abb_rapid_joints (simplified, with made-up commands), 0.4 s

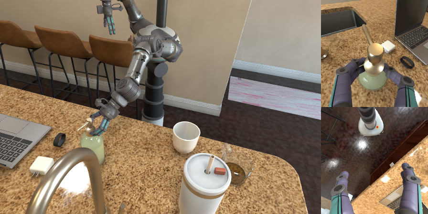R joints 155 -9 55 59 -16 -98 -38, 274 41 1211, 0 0 -100, 0 100 0, 83, tips 0 -50 96, 8 49 97, -8 49 97. L joints 124 26 -35 55 76 -35 12, 494 480 1063, 80 13 -58, 16 -99 0, 23, tips 0 17 95, 8 -18 97, -8 -18 96. Torso joints 341. Camera 578 1015 1568, -42 -67 -62, -87 49 6
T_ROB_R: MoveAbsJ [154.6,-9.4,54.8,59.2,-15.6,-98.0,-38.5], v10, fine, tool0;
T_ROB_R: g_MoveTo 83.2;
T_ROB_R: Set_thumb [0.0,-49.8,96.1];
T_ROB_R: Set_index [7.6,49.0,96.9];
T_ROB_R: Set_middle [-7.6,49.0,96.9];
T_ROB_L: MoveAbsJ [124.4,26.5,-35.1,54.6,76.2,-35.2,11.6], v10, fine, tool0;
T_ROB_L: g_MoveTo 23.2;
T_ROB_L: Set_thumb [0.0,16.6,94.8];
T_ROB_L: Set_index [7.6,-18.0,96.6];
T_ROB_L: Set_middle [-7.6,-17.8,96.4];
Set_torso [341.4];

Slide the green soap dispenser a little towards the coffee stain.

T_ROB_R: MoveAbsJ [154.8,-9.2,54.8,59.5,-15.6,-97.9,-38.4], v10, fine, tool0;
T_ROB_L: MoveAbsJ [133.5,18.1,-34.4,74.7,88.7,-18.5,4.9], v300, fine, tool0;
T_ROB_L: g_MoveTo 8.7;
T_ROB_L: Set_thumb [0.0,-18.4,66.8];
T_ROB_L: Set_index [7.6,14.8,77.2];
T_ROB_L: Set_middle [-7.6,14.5,77.2];
